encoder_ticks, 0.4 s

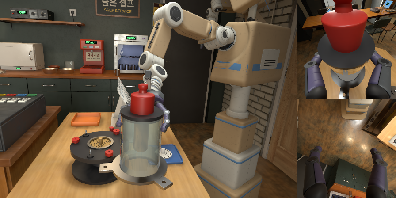R joints 142 5 -117 78 -84 54 63, 384 -138 474, 0 0 -100, 0 100 0, 126, tips 0 -74 146, 0 74 147. L joints -17 109 -84 88 -39 -24 -37, -190 843 276, -64 66 -40, 72 70 0, 99, tips 0 58 146, 0 -58 147. Torso joints 606. Base. Camera -576 1113 480, 77 -58 -27, -59 -81 4
3660,2102,716,2936,1093,2663,2770,126,0,-74,146,0,74,147,1860,3291,1088,3050,1608,1771,1625,99,0,58,146,0,-58,147,606,0,0,2048

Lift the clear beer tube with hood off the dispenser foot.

3660,2102,716,2936,1093,2663,2770,126,0,-74,146,0,74,147,1861,3171,1130,2934,1558,1771,1621,85,0,16,142,0,6,131,607,0,0,2048
